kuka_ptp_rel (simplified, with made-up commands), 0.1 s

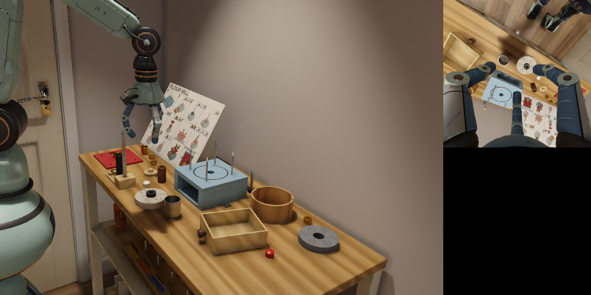R joints 21 -3 120 3 57 -112, 323 -124 270, -1 0 -100, 0 100 0, 68, tips 0 -49 147, 34 20 147, -34 20 147. Torso joints 283. Base. Camera -110 -1091 641, 54 76 -36, 82 -56 5

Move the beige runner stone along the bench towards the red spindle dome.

PTP_REL {A1 -2.08, A2 1.83, A3 1.04, A4 -0.20, A5 -2.96, A6 2.06}
GRIP(55.6)
SET_thumb({thumb_x 0.0, thumb_y 4.4, thumb_z 0.0})
